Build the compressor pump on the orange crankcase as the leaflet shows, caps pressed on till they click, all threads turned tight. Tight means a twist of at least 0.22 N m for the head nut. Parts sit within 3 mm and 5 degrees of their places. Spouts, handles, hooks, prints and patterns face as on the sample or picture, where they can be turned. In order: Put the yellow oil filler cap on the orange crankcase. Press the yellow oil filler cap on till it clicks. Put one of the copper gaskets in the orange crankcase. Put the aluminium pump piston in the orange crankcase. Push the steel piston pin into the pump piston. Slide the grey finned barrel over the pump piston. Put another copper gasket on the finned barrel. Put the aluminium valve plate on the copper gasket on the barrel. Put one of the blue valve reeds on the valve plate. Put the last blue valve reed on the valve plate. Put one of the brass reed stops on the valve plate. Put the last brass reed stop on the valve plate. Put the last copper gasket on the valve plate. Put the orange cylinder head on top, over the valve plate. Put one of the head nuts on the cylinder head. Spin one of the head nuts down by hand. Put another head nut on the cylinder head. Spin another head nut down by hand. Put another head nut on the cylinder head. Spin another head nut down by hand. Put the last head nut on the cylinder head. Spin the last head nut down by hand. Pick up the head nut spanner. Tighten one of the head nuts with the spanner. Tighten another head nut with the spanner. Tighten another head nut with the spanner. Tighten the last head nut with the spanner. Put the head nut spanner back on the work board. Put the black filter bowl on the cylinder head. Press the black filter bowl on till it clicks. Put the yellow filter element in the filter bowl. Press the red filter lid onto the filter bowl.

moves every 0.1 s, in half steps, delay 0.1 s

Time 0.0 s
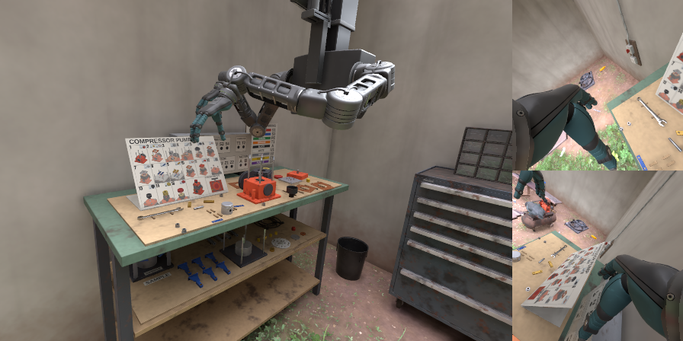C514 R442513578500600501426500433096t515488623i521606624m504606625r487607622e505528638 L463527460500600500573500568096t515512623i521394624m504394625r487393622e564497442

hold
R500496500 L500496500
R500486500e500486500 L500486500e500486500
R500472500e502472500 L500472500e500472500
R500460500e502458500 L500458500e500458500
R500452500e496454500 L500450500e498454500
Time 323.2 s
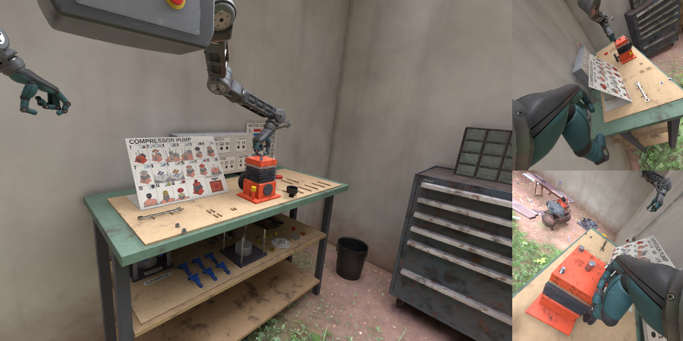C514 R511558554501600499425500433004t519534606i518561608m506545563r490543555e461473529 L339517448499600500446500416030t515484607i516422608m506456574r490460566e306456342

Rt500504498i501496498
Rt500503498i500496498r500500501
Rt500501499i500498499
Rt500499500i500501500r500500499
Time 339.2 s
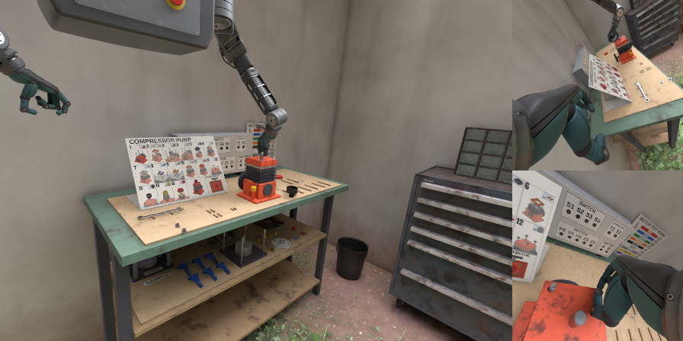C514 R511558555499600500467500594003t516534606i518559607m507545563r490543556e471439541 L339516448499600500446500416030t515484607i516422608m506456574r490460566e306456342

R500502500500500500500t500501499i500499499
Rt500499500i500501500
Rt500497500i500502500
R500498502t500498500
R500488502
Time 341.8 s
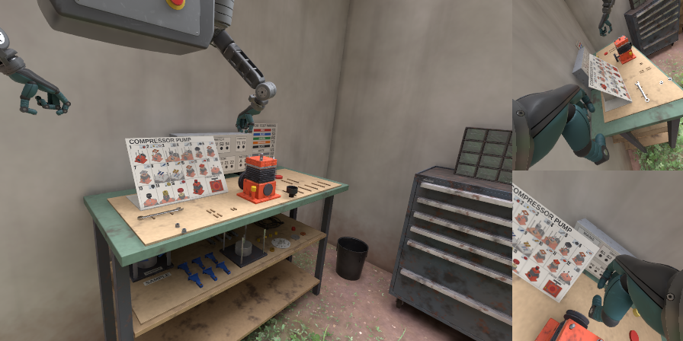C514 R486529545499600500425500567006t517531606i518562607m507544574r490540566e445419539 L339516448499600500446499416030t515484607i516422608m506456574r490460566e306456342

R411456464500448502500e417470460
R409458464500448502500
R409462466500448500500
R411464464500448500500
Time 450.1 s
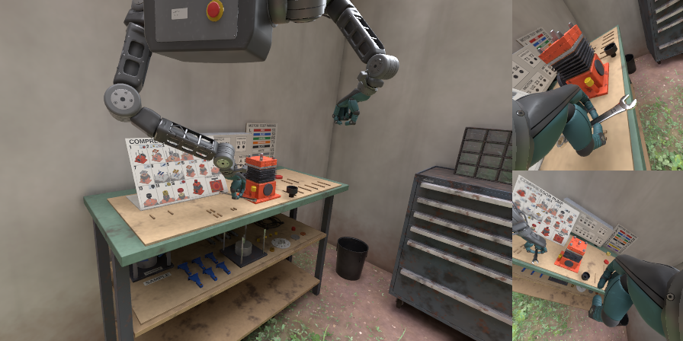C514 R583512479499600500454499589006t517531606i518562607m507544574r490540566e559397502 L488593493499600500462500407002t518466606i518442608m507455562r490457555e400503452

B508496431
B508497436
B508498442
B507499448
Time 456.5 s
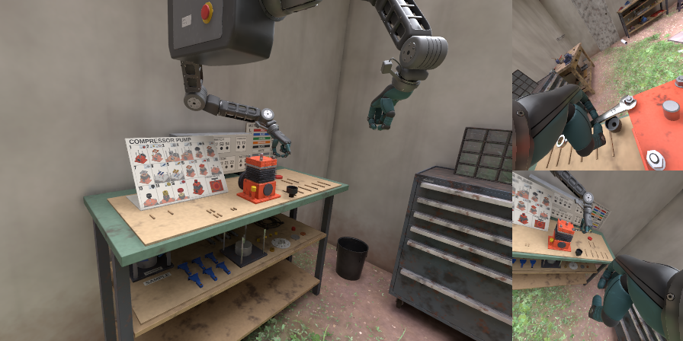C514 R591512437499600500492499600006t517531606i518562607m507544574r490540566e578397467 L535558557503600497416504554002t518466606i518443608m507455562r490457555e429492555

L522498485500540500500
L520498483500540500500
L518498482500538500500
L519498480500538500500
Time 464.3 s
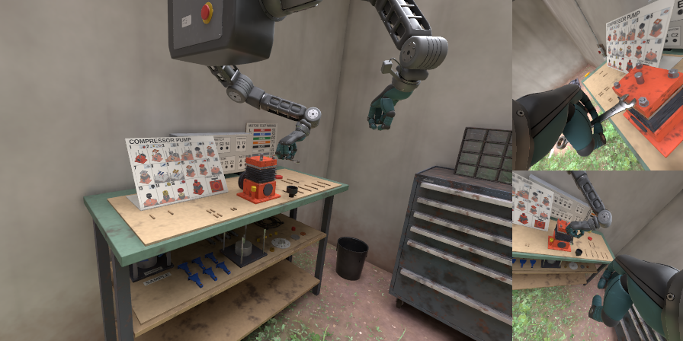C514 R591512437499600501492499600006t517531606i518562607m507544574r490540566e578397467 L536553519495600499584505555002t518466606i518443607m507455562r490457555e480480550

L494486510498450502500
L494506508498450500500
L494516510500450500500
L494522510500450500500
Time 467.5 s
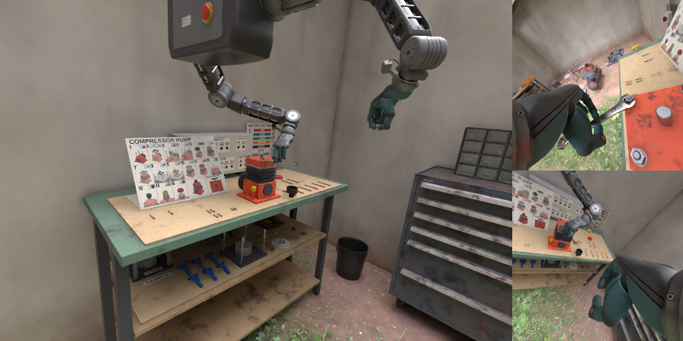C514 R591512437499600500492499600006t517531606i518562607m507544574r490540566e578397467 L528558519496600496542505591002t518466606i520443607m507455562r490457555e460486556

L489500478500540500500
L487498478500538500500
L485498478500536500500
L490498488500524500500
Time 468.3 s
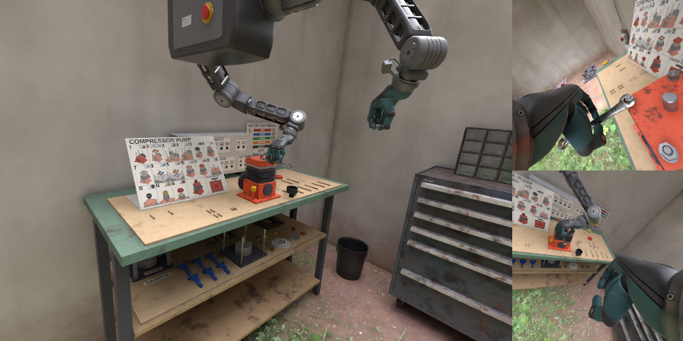C514 R591512437499600500492499600006t517531606i518562607m507544574r490540566e578397467 L524558514496600497568505574003t518466607i520443607m507455562r490457555e465486554

L494500494500514500500
L488500488500528500500
L484500484500534500500t500493496i500507496
L482500484500534500500
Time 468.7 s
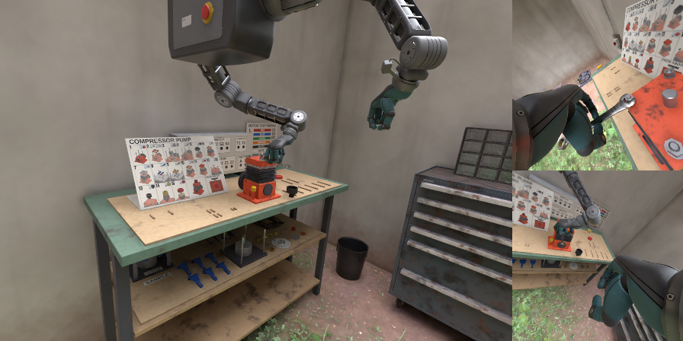C514 R591512437499600500492499600006t517531606i518562607m507544574r490540566e578397467 L523558512495600498578505563002t518466606i519443607m507455562r490457555e467486553

L480500483500534500500
L480498485500536500500e516492498
L480498487500536500500
L480500489500532502500
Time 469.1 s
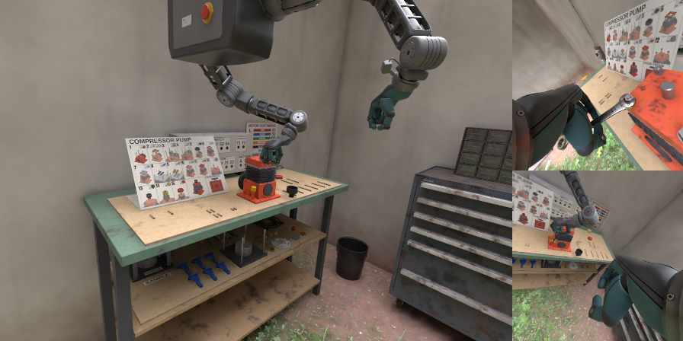C514 R591512437499600501492499600006t517531606i518562607m507544574r490540566e578397467 L519558509495600499591505541002t518466606i519443607m507455562r490457555e470485553

L486500492500520502500
L494500496
hold
hold
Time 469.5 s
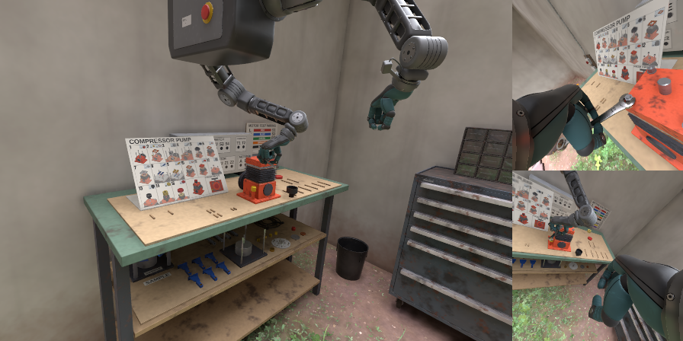C514 R591512437499600501492499600006t517531606i518562607m507544574r490540566e578397467 L517558508494600499594506533002t518466606i519443607m507455562r490457555e471485552

L490500496500514500500
L480500491500526500500
L476500491500534500500
L474500493500534500500e514486508
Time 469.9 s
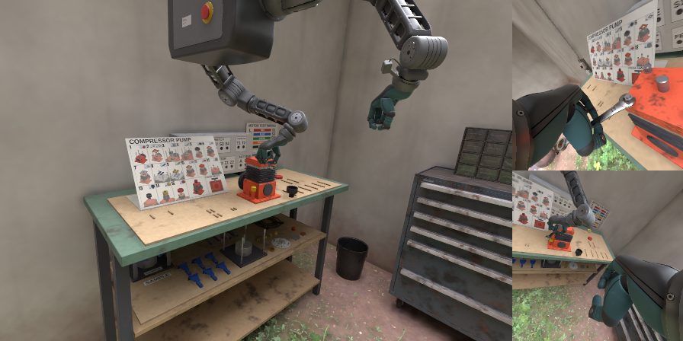C514 R591512437499600501492499600006t517531606i518562607m507544574r490540566e578397467 L514558508494600500598505519002t518466606i519443607m507455562r490457555e472484552

L474500495500534500500e520476513
L474500497500532500500e516480510
L482500498500522500500
hold
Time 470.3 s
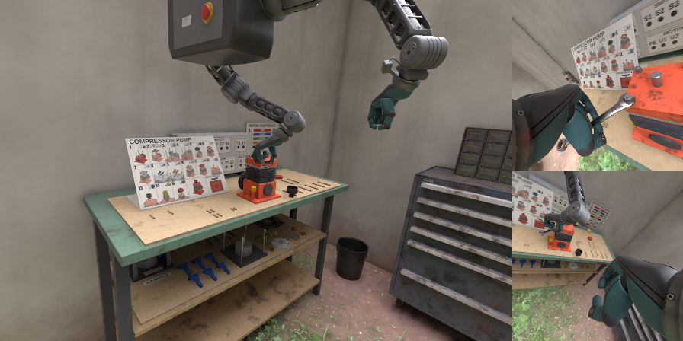C514 R591512437499600500492499600006t517531606i518562607m507544574r490540566e578397467 L511558507495600501600505497002t518466606i519443607m507455562r490457555e475481554

hold
hold
L502500498500490500500
L508500498500480500500
L510500492500482500500
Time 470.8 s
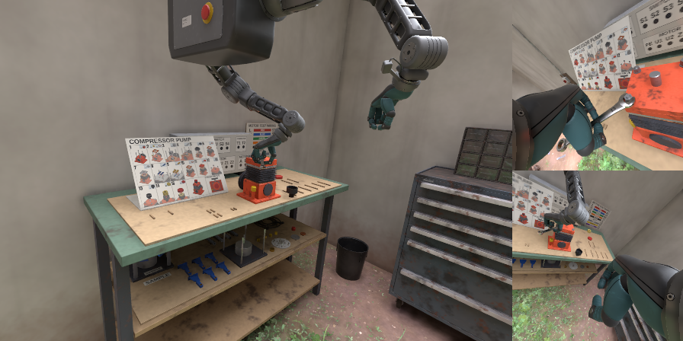C514 R591512437499600500492499600006t517531606i518562607m507544574r490540566e578397467 L511558507495600501600505498002t518466606i519443607m507455562r490457555e475481554

L510500484500490500500
L513498478500496500500
L511496476
L506496484
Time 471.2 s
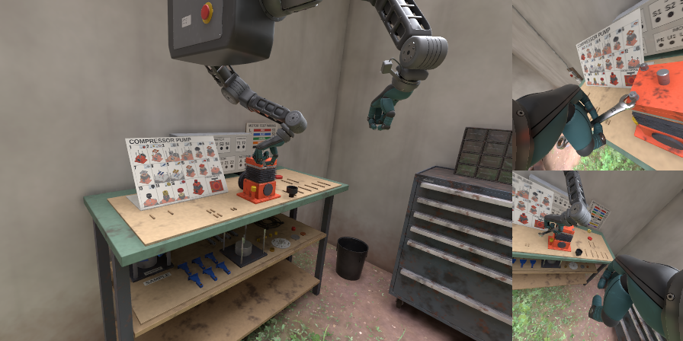C514 R591512437499600500492499600006t517531606i518562607m507544574r490540566e578397467 L513558504495600501600505507002t518466606i519443607m507455562r490457555e475482552

hold
hold
hold
hold
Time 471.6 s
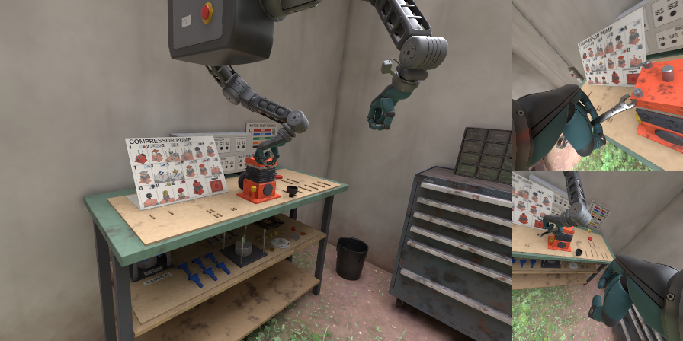C514 R591512437499600500492499600006t517531606i518562607m507544574r490540566e578397467 L514558502495600501600505507002t518466606i519443607m507455562r490457555e476482551

hold
L500500502
hold
hold
hold
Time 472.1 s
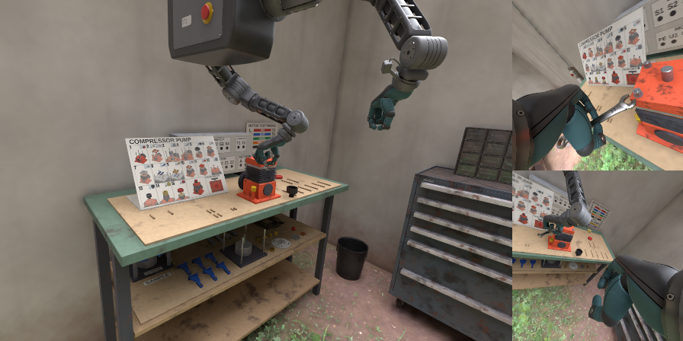C514 R591512437499600500492499600006t517531606i518562607m507544574r490540566e578397467 L514558503495600501600505507002t518466606i519443607m507455562r490457555e476482551

L500484500
L500470500
L500460500e508476518
L500464500e515468520
L500476500e512476514
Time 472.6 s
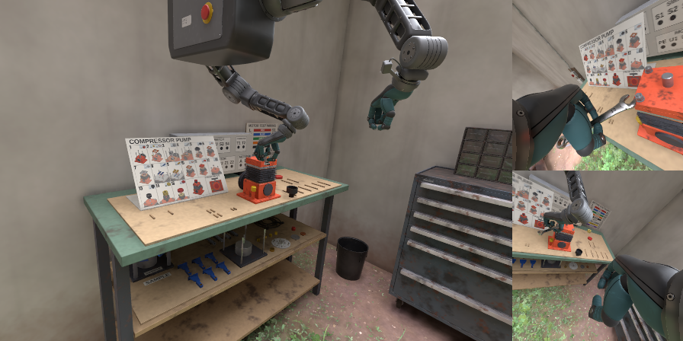C514 R591512437499600500492499600006t517531606i518562607m507544574r490540566e578397467 L514553502495600501600505507002t518466606i519443607m507455562r490457555e477480553

Le504492506
hold
hold
B499500501
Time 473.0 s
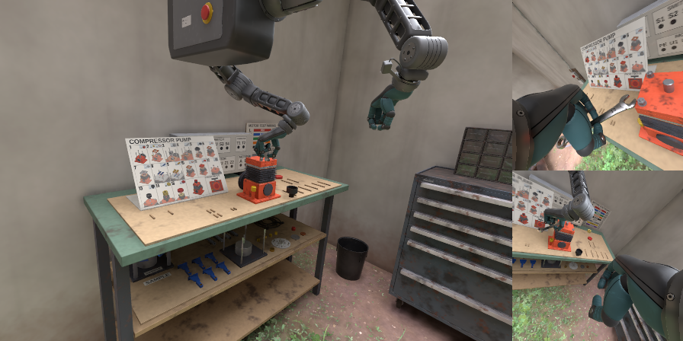C514 R591512437499600500492499600006t517531606i518562607m507544574r490540566e578398467 L514550502495600501600505507002t518466606i519443607m507455562r490457555e478477555

B495500511
B488500528
B479501546
B473502557
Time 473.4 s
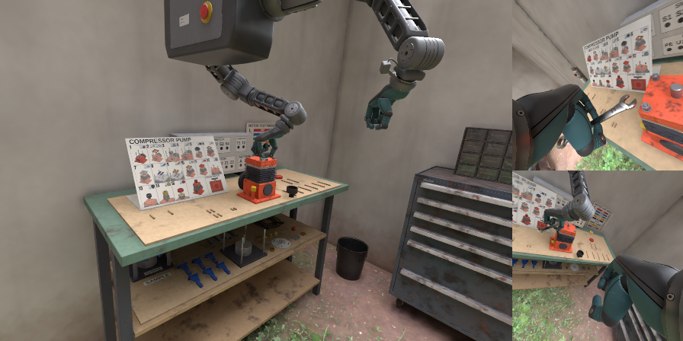C514 R589512442499600500485500599006t517531606i518562607m507544574r490540566e573397471 L507550502495600501599505514002t518466606i519443607m507455562r490457555e468477552

B472503561
B475503556
B481503542
B490502522
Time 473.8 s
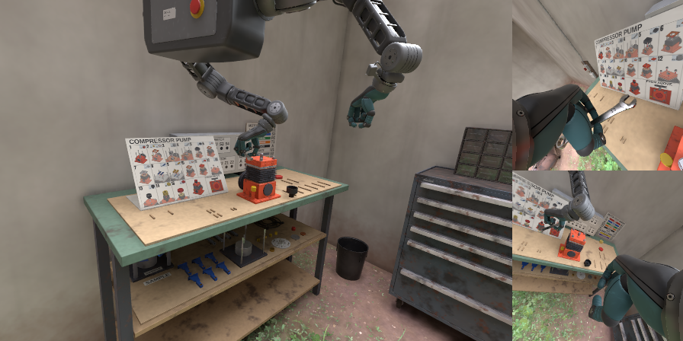C514 R582512453499600500471500596006t517531606i518562607m507544574r490540566e564397478 L492550501495600500596505528002t518466606i519443607m507455562r490457555e449477545

hold
hold
hold
hold
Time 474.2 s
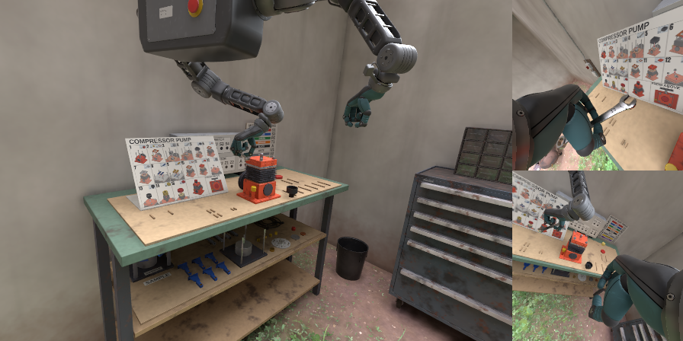C514 R580512455499600500469499595006t517531606i518562607m507544574r490540566e560397481 L490550500495600500595505530002t518466606i519443607m507455562r490457555e443477543

hold
L500498502500494500500
L500498504500484500500
L500496508500470500500
L500496510500458500500
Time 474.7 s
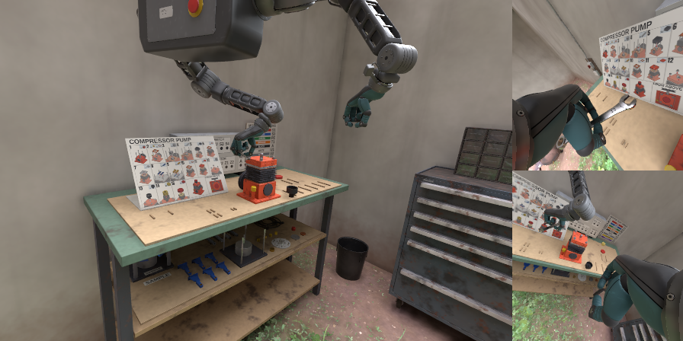C514 R580512455499600500469499595006t517531606i518562607m507544574r490540566e560397480 L490550501495600499594505535002t518466606i519443607m507455562r490457555e442477543

L498496512500452500500
L496498512500450500500
L496500510500448500500
L496500510500448500500
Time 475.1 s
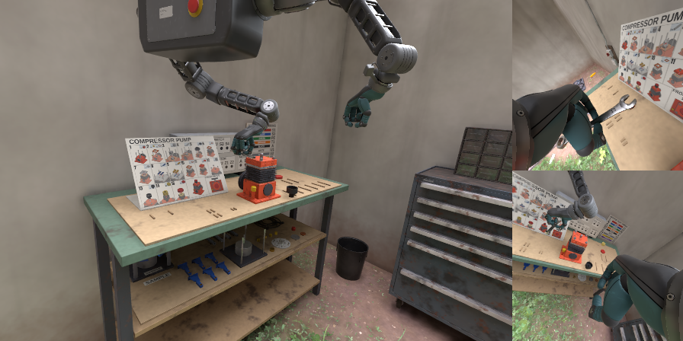C514 R580512455499600500469499595006t517531606i518562607m507544574r490540566e560397480 L490549503495600498578505562002t518466606i519443607m507455562r490457555e434479545

L494500510500448498500
L494500510500448500500
L494500510500448500500
L496502510500450500500
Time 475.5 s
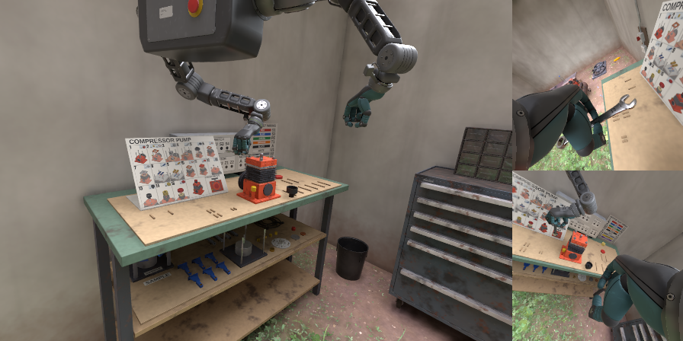C514 R580512455499600500469499595006t517531606i518562607m507544574r490540566e560397480 L488549505496600496550505586002t518466606i519443607m507455562r490457555e423480547

L494502512500450500500e444496505
L494502510500448500500e444496505
L496500510500448500500
L494502510500448500500
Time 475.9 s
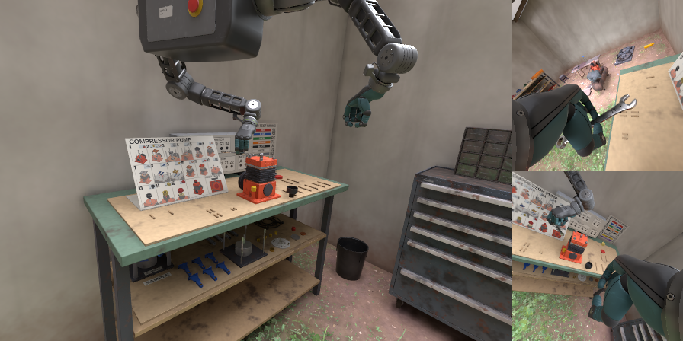C514 R580512455499600500469499595006t517531606i518562607m507544574r490540566e560397480 L487550507498600496516505599002t518466606i519443607m507455562r490457555e412480548

L496502510500450498500
L494502510500450498500
L496500508500448500500
L496500510500448500500
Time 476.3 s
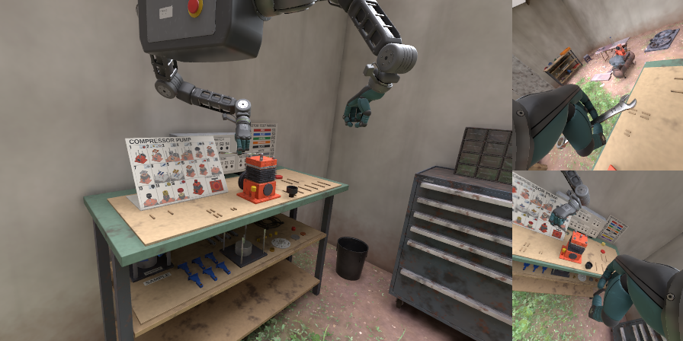C514 R580512455499600500469499595006t517531606i518562607m507544574r490540566e560398480 L486550509500600495480505598002t518466606i519443607m507455562r490457555e400480546

L496502510500448500500
L494502510500448500500
L494502510500448500500
L494500510500450500500
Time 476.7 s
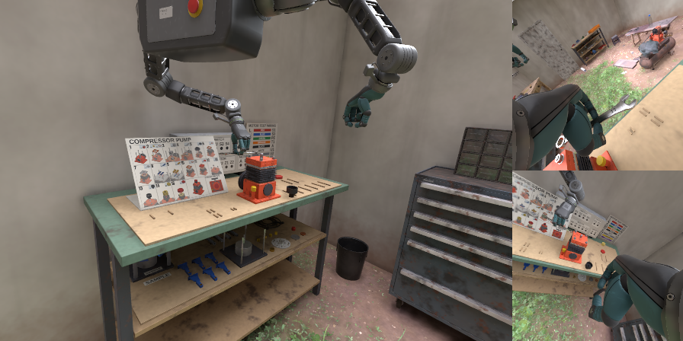C514 R580512455499600500469499595006t517531606i518562607m507544574r490540566e560398480 L485551511501600496445504584002t518466606i519443607m507455562r490457555e389479544

L494502510500450500500
L496502510500448500500
L496502510500448500500
L496500508500448500500
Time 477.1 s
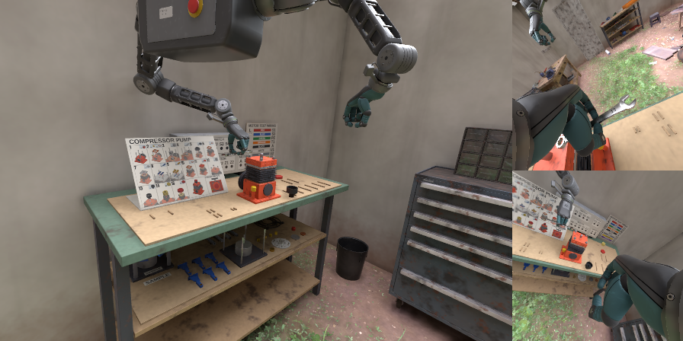C514 R580512455499600500469499595006t517531606i518562607m507544574r490540566e560398480 L484551514503600497419504559002t518466606i519443607m507455562r490457555e380477540

L496500510502448500500
L494502510500448500500
L494502510500448500500
L496502508500448500500
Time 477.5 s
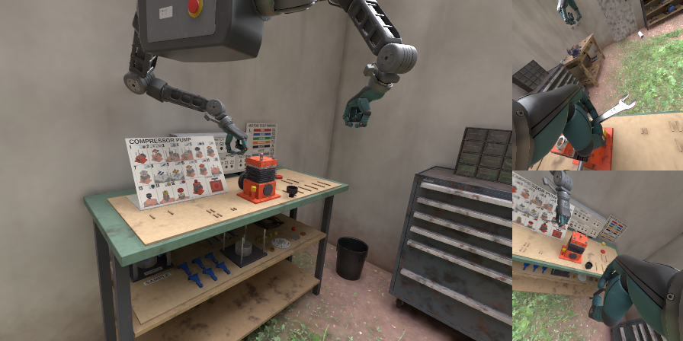C514 R580512455499600500469499595006t517531606i518562607m507544574r490540566e560398480 L483551516504600498402504522002t518466606i519443607m507455562r490457555e371479532

L496500508502448500500
L496502510502448500500
L494502512500448500500
L496502510500448500500
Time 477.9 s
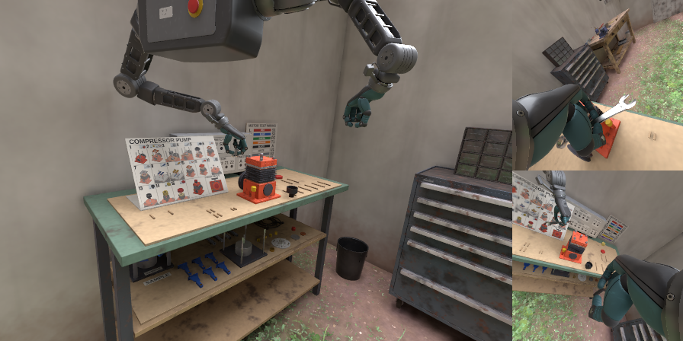C514 R580512455499600500469499595006t517531606i518562607m507544574r490540566e560398480 L482552518504600500401504485002t518466606i519443607m507455562r490457555e367485521

L496500510502448500500
L496500508502448500500
L496502510500448500500
L496502510500448500500
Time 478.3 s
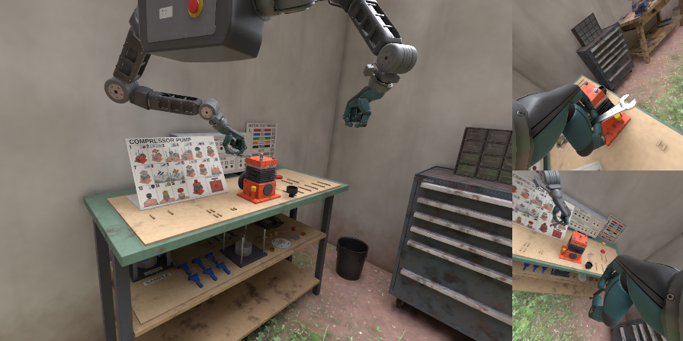C514 R580512455499600500469499595006t517531606i518562607m507544574r490540566e560398480 L481552520504600502411505455002t518466606i519443607m507455562r490457555e367490510

L496502510500448500500
L496500508502448500500
L496502508502448500500e532528437
L498502508500448500500
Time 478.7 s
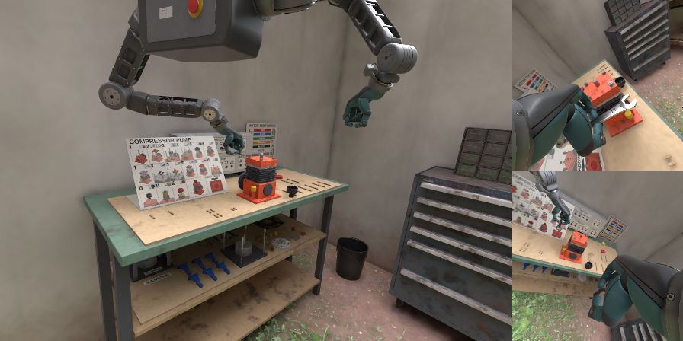C514 R580512455499600500469499595006t517531606i518562607m507544574r490540566e560397480 L479552522504600503437505422002t518466606i519443607m507455562r490457555e371498492

L498500510500448500500
L496500510500448502500
L496502508500450502500
L496502508500452500500
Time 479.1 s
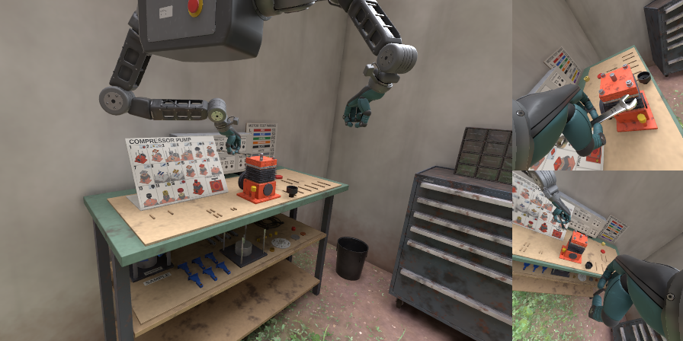C514 R580512455499600500469500595006t517531606i518562607m507544574r490540566e560397480 L478553524503600504465505406002t518466606i519443607m507455562r490457555e378502483

L498500506502470500500
L500498502502488500500
L500500502
hold
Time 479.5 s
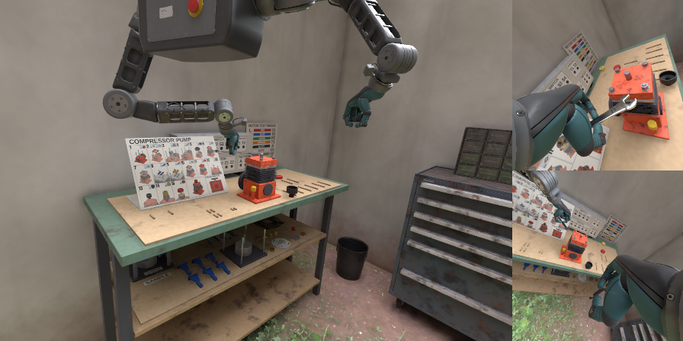C514 R580512455499600500469500595006t517531606i518562607m507544574r490540566e560397480 L477553525502600505487506401002t518466606i519443607m507455562r490457555e384504476

L500500500500498500500
L498500504500480500500e520506491
L498500508498460500500
L498500510500450500500e555514475
